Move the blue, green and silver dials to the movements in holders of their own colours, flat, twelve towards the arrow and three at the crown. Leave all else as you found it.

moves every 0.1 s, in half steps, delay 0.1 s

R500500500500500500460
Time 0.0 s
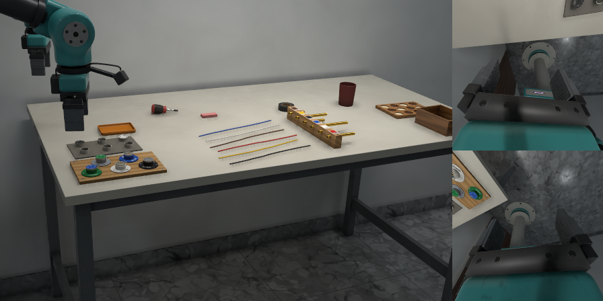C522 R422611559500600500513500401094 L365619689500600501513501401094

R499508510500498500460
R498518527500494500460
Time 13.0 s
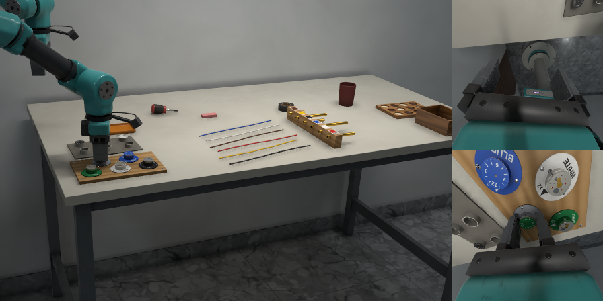C522 R419662631500600500516500401031 L365619689500600501513501401094

hold
R500500500500500500493
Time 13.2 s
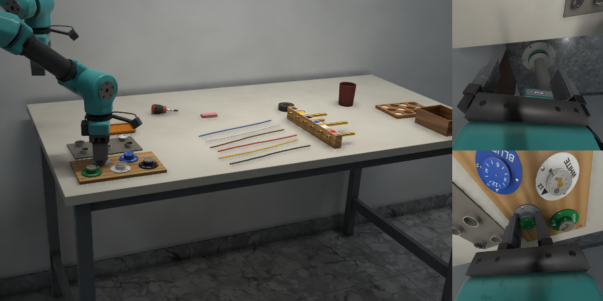C522 R419662631500600500516500401028 L365619689500600501513501401094

hold
hold
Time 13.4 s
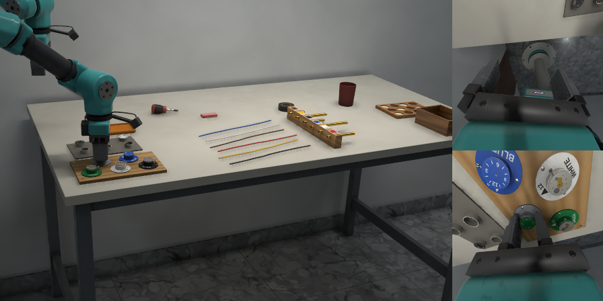C522 R419662631500600500515500401027 L365619689500600501513501401094

hold
hold
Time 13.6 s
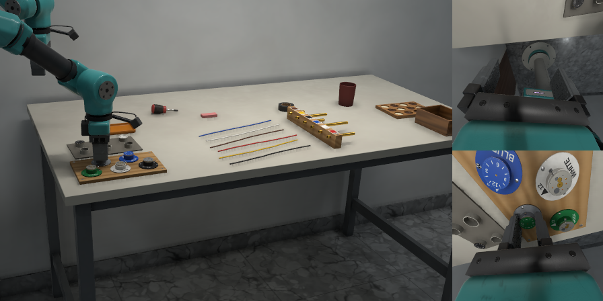C522 R419662631500600500515500401027 L365619689500600501513501401094

hold
hold
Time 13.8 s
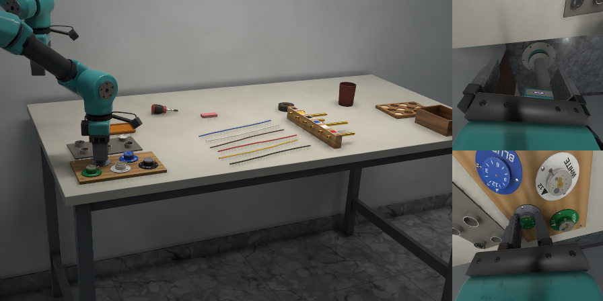C522 R419662631500600500515500401027 L365619689500600501513501401094

R500498500
hold
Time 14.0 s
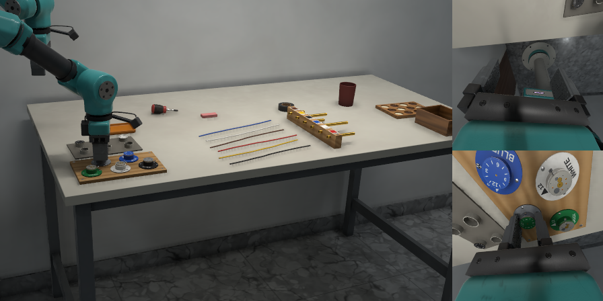C522 R419662631500600500515500401027 L365619689500600501513501401094

R500496500
R500494500
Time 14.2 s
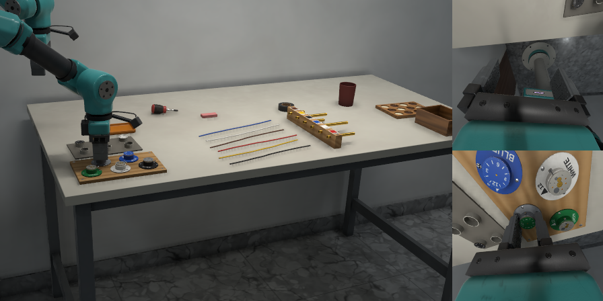C522 R419662631500600500515500401027 L365619689500600501513501401094

R500490500
R501486498
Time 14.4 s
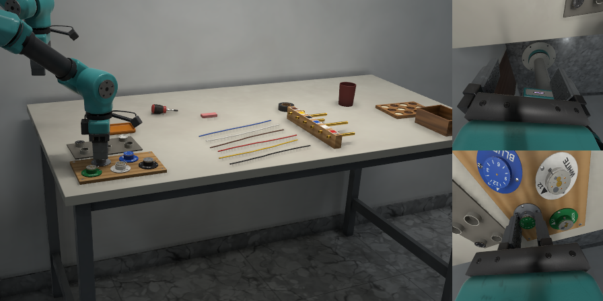C522 R419661631500600500516500401027 L365619689500600501513501401094

R499478491500494500500
R498474480500486500500
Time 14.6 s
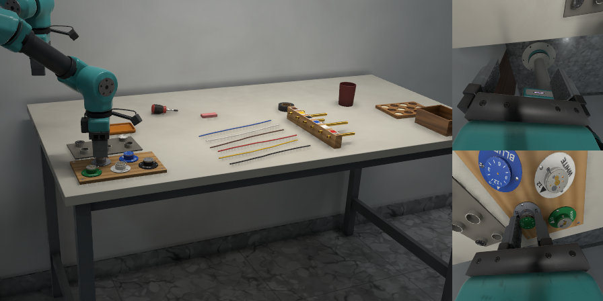C522 R419659631500600500516500401027 L365619689500600501513501401094

R493474462500482500500
R490478445499482502500
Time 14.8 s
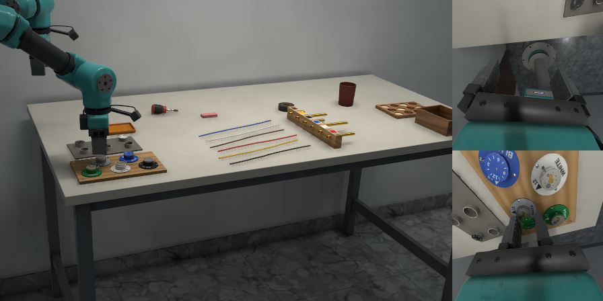C522 R418656628500600500522500402027 L365619689500600501513501401094

R491484441501480503500
R493494450500480500500
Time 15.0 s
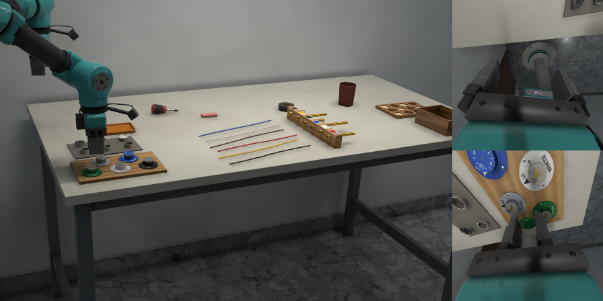C522 R417654621500600500529500404027 L365619689500600501513501401094

R494500465500484500500
R497502476500486500500
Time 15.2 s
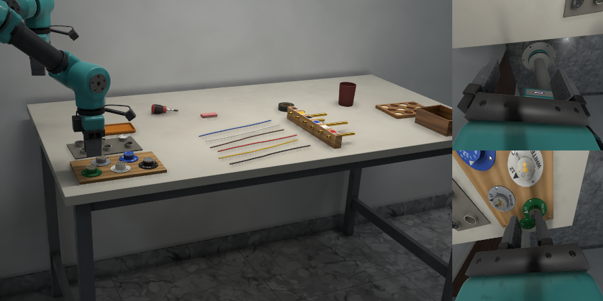C522 R416654617500600500536500407027 L365619689500600501513501401094

R497504489
R499500497
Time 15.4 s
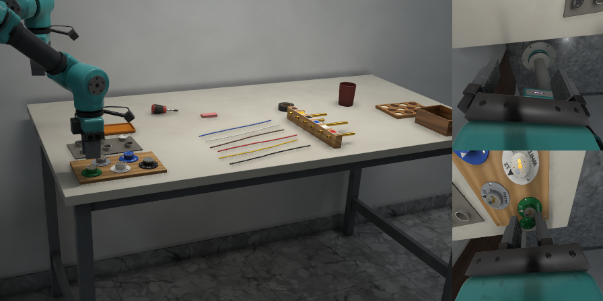C522 R416654614500600500540500409027 L365619689500600501513501401094

hold
hold
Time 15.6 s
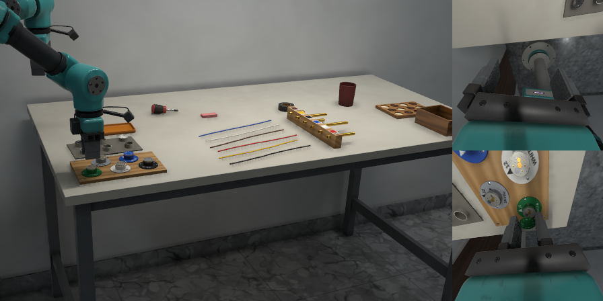C522 R416654614500600500541500409027 L365619689500600501513501401094

R499520496
R500540494
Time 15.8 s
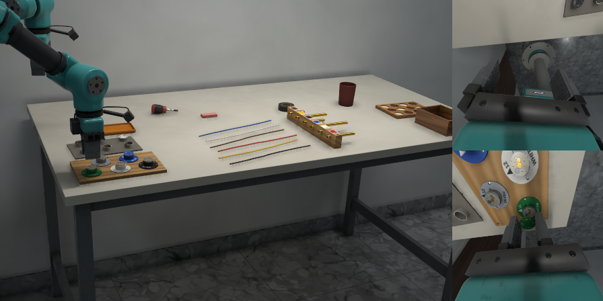C522 R416654614500600500540500409027 L365619689500600501513501401094

R499538496
R499520497
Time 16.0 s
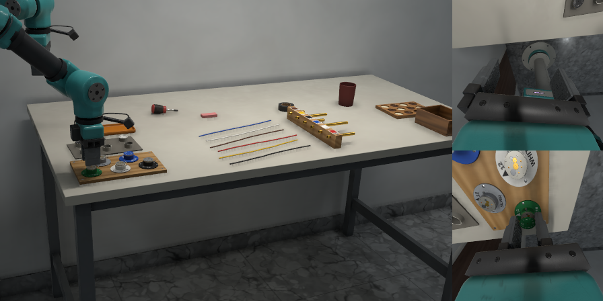C522 R416659613500600500540500409027 L365619689500600501513501401094

R501508498
R502506501
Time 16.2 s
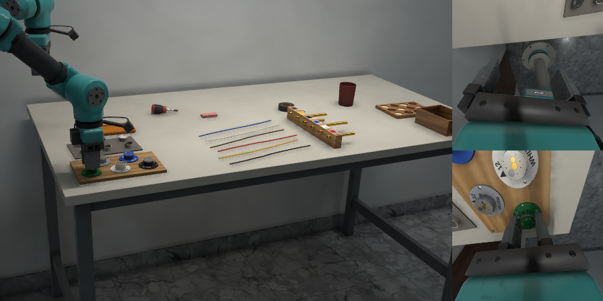C522 R416661613500600500540500409027 L365619689500600501513501401094

hold
R500502500
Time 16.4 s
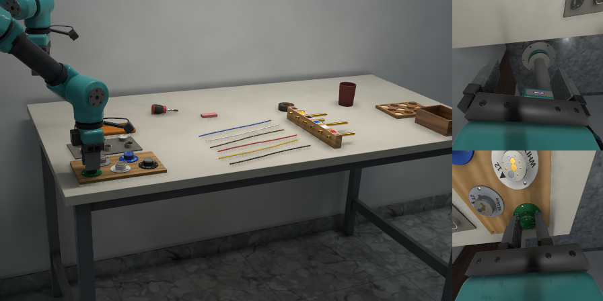C522 R416662613500600500540500409027 L365619689500600501513501401094

hold
hold
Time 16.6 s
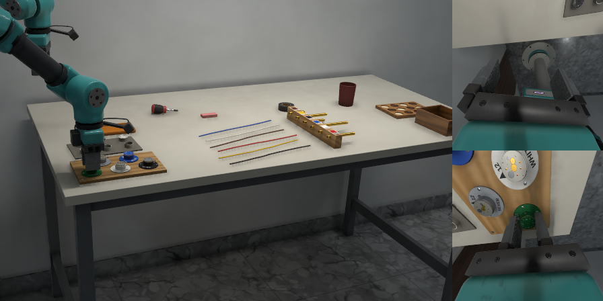C522 R416662613500600500540500409027 L365619689500600501513501401094

hold
R498502499
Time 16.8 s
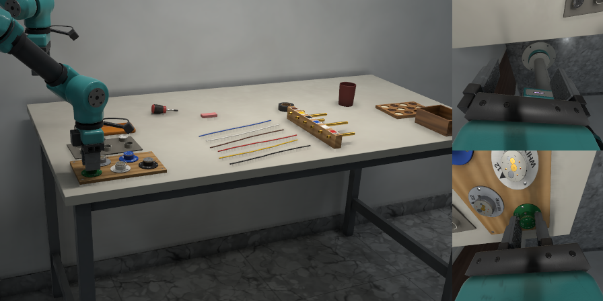C522 R416662613500600500540500409027 L365619689500600501513501401094

hold
hold
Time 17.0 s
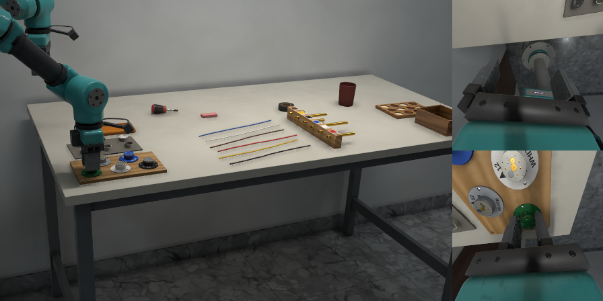C522 R416662613500600500540500409027 L365619689500600501513501401094

hold
hold
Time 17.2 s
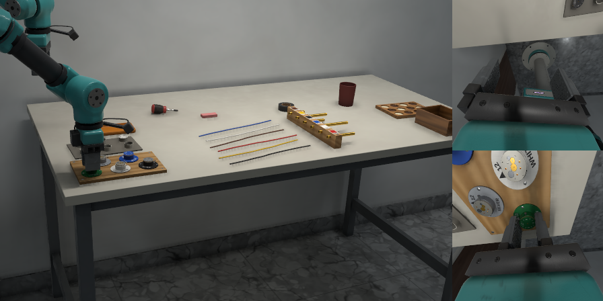C522 R416662613500600500540500409027 L365619689500600501513501401094

hold
hold
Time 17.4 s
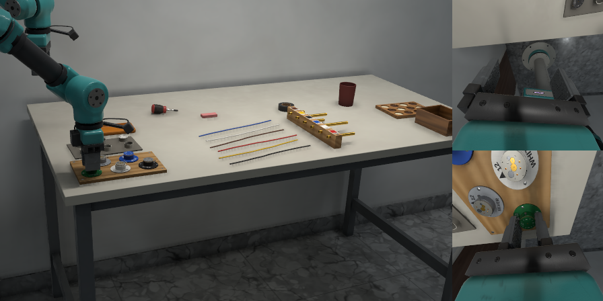C522 R416662613500600500540500409027 L365619689500600501513501401094

hold
hold
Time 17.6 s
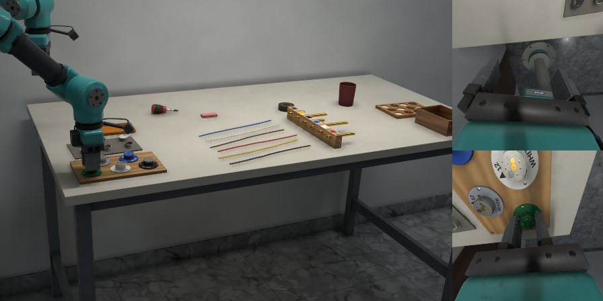C522 R416662613500600500540500409027 L365619689500600501513501401094

R500502500
hold
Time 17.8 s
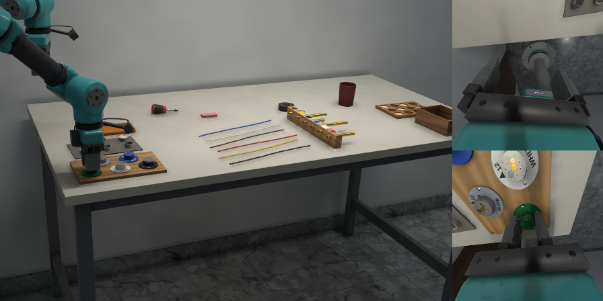C522 R416662613500600500540500409027 L365619689500600501513501401094

R500502500
hold
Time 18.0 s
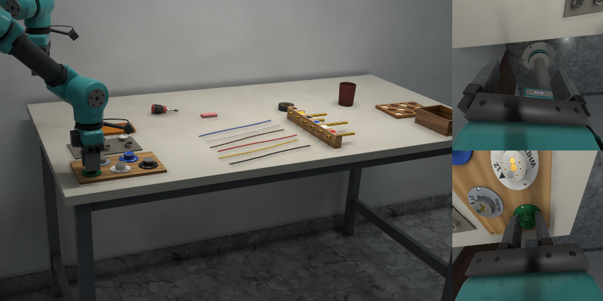C522 R416662613500600500540500409027 L365619689500600501513501401094

hold
R500500500500500500511
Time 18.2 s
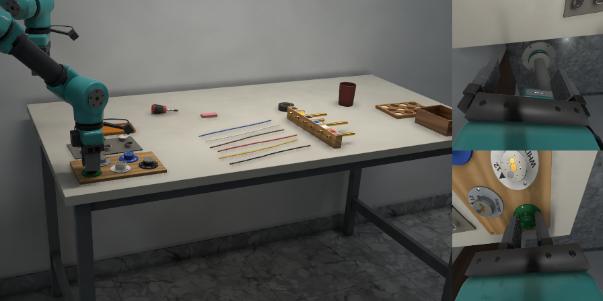C522 R416662613500600500540500409027 L365619689500600501513501401094

hold
hold
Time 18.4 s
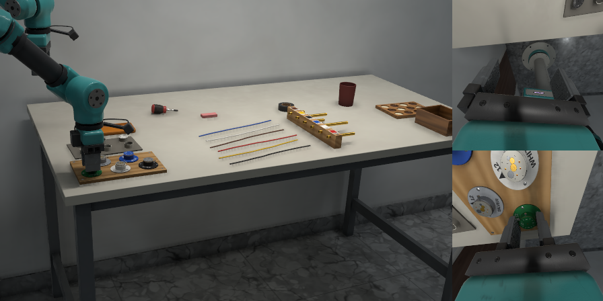C522 R416662613500600500540500409036 L365619689500600501513501401094

hold
R500496500
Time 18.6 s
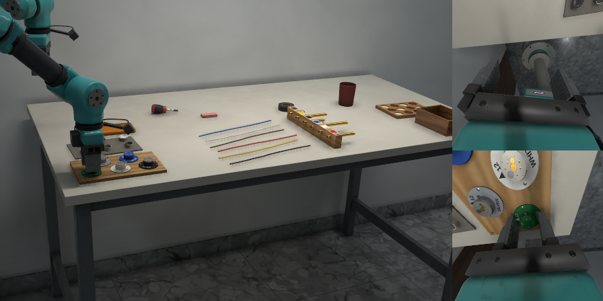C522 R416662613500600500540500409038 L365619689500600501513501401094

R500488500
R508482502501504498500
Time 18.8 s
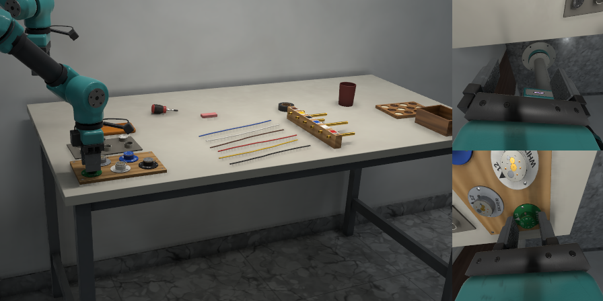C522 R416662613500600500540500409038 L365619689500600501513501401094

R519480508501512496500
R537482516499520496500
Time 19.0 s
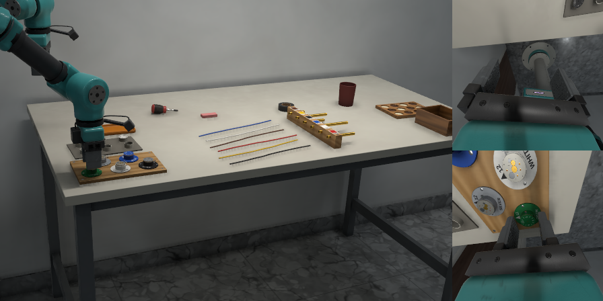C522 R417659614501600500538500408038 L365619689500600501513501401094

R553486525500524494500
R566488531502524494500
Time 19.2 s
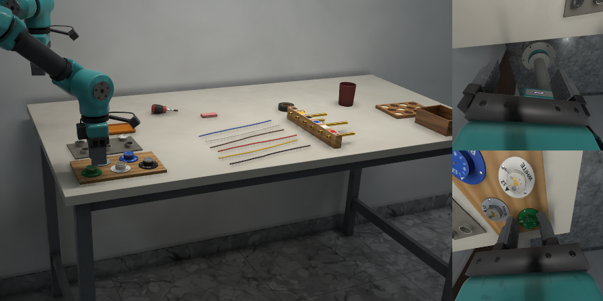C522 R422657616503600500530499405038 L365619689500600501513501401094

R575492534502524494500
R579498535500524492500
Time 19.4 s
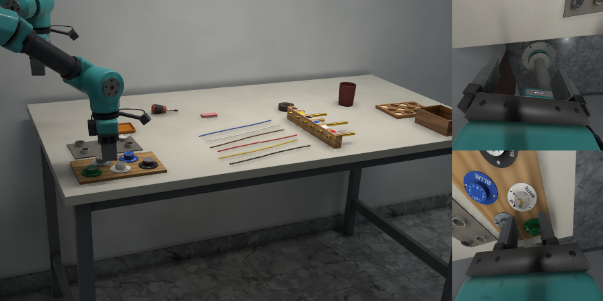C522 R429656619505600500522499402038 L365619689500600501513501401094

R581502535500526492500
R574506533500526492500
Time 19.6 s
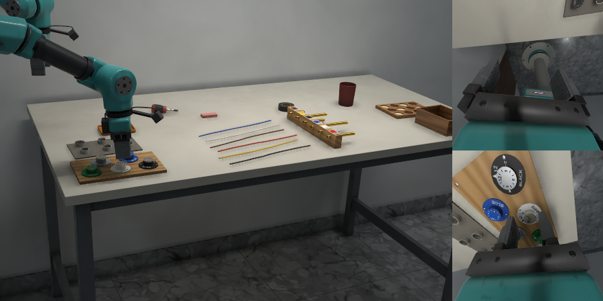C522 R438656623508600500512499401038 L365619689500600501513501401094

R563510528500524492500
R546512520500522492500
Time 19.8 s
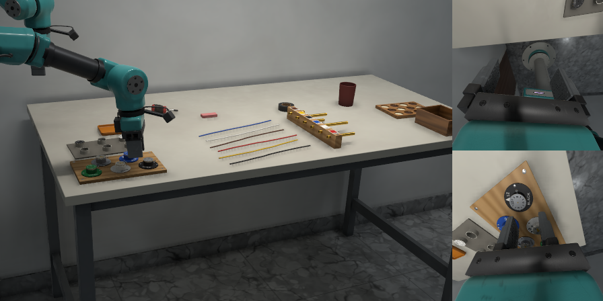C522 R445657626510599499502499400038 L365619689500600501513501401094

R531516514502520494500
R517518507501514496500
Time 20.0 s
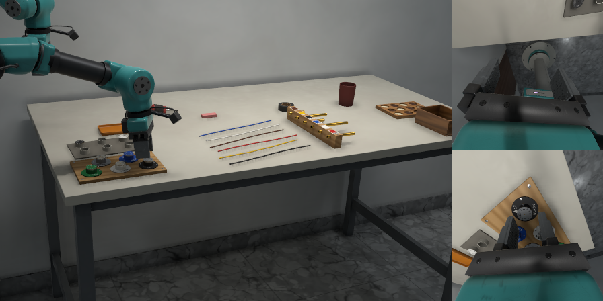C522 R450658629512599499494499400038 L365619689500600501513501401094

R506520502
R502516501
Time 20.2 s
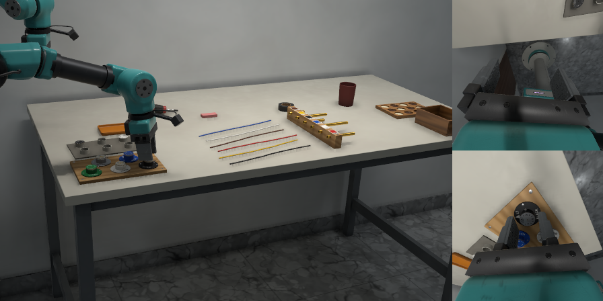C522 R451660629513599499490500401038 L365619689500600501513501401094

R500512500
R500508500
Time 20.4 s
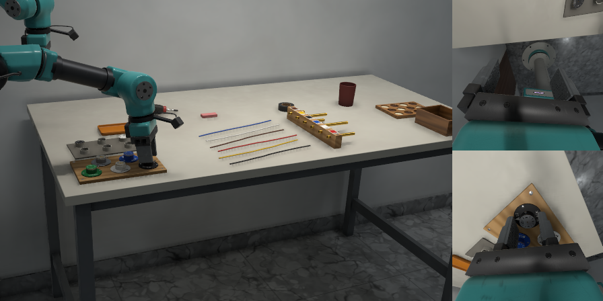C522 R451661629513599499490500401038 L365619689500600501513501401094

hold
hold
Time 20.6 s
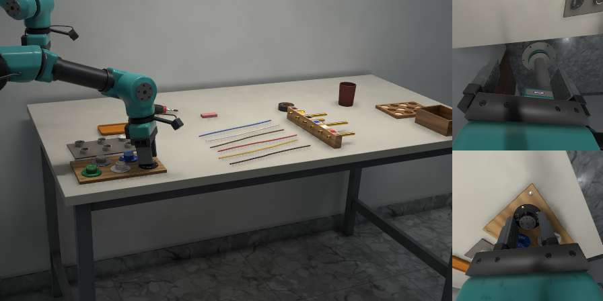C522 R451662629514599499490500401038 L365619689500600501513501401094

hold
R500500500500500500493
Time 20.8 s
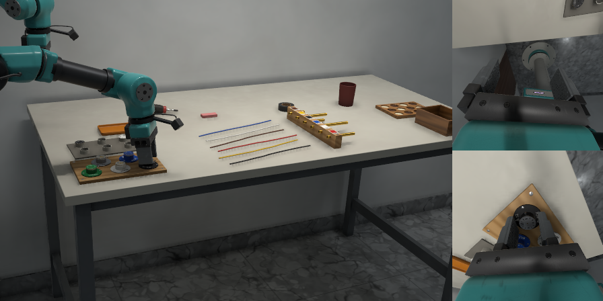C522 R451662629514599499490500401038 L365619689500600501513501401094

hold
hold
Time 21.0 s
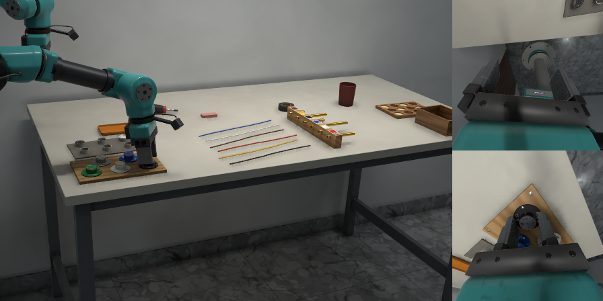C522 R451662629514599499490500401033 L365619689500600501513501401094

R500500500500500500493
hold
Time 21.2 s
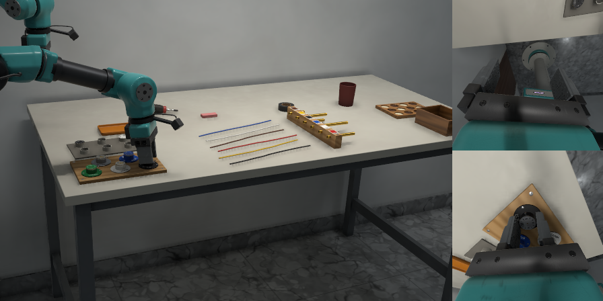C522 R451662629514599499490500401028 L365619689500600501513501401094

R500500500500500500493
hold
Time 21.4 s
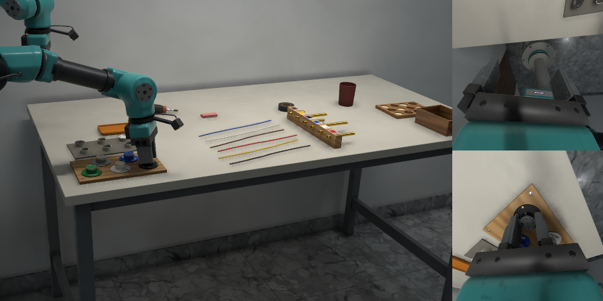C522 R451662629514599499490500401028 L365619689500600501513501401094

hold
hold
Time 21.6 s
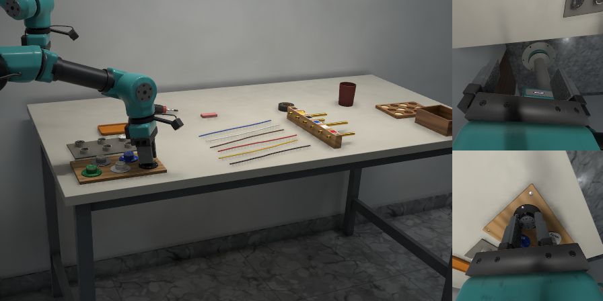C522 R451662629514599499489500401027 L365619689500600501513501401094

hold
hold
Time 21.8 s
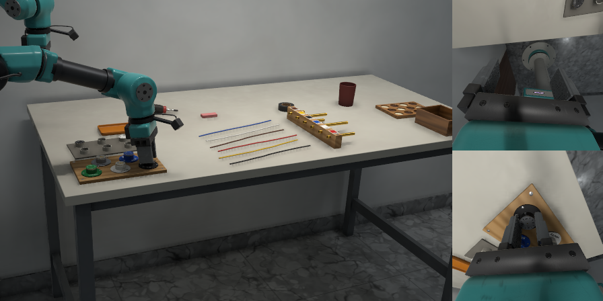C522 R451662629514599499489500401027 L365619689500600501513501401094

R500498500
R500496500
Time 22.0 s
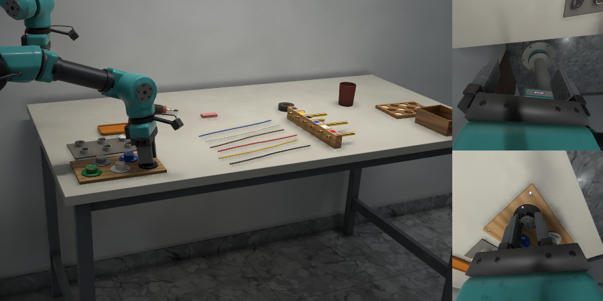C522 R451662629514599499489500401027 L365619689500600501513501401094

R500492500
R500488500
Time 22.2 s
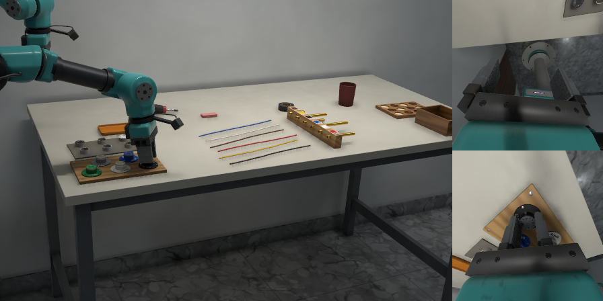C522 R451662629514599499490500401027 L365619689500600501513501401094

R498484499
R487480502500496500500
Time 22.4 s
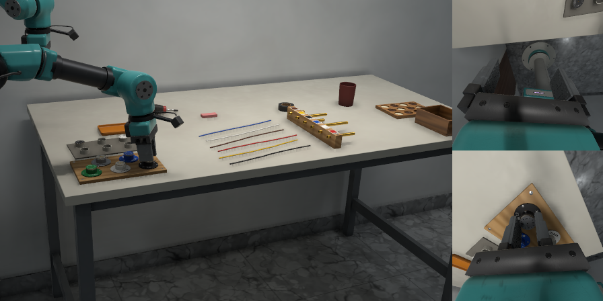C522 R451660629514599499490500401027 L365619689500600501513501401094

R470476503500490500500
R448476505500486500500
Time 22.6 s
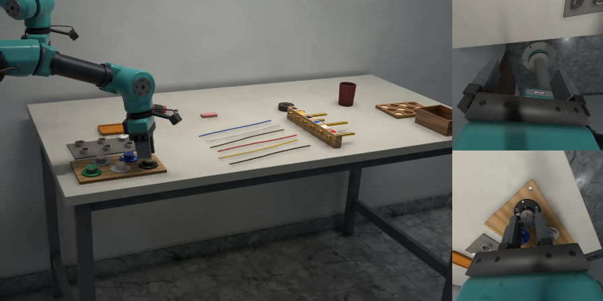C522 R449658629514599499492500400027 L365619689500600501513501401094

R429480507500486500500
R416484508500486500500
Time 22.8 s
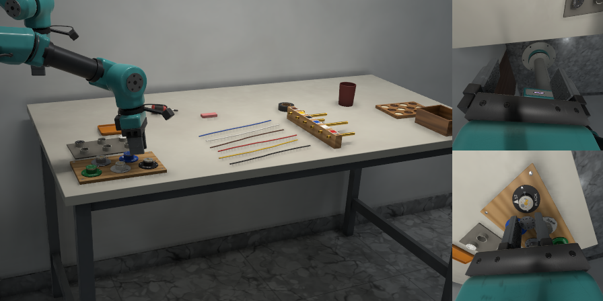C522 R443656630514599499497500400027 L365619689500600501513501401094

R410488508500484500500
R416494508499484502500
